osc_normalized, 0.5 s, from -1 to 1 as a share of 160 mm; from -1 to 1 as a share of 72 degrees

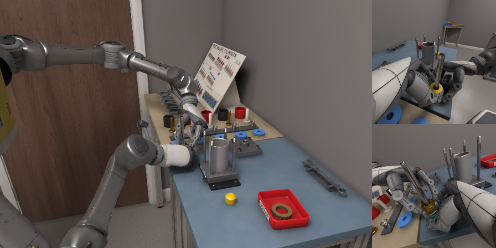R 619 50 16, 31 75 -58, 92 -38 0, 27, tips 14 20 134, 17 77 135, 7 48 68, -11 47 60. L 622 55 50, -50 -35 -79, -58 81 1, 22, tips 14 -23 134, 17 -74 136, 7 -49 68, -11 -46 61. Base. Camera 444 -741 500, 21 89 -42, 97 -24 -2

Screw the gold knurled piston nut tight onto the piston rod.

[0.000, 0.000, 0.000, 0.000, 0.000, 0.000, 0.78, 0.000, 0.000, 0.000, 0.000, 0.000, 0.000, 0.000, 0.000, 0.000, 0.000, 0.000, 0.000, -0.008, 0.012, -0.006, -0.006, 0.001, 0.294, 0.50, 0.002, -0.002, 0.000, -0.003, -0.024, -0.001, 0.000, 0.001, 0.067, 0.000, 0.011, 0.066, 0.000, 0.000, -0.001]
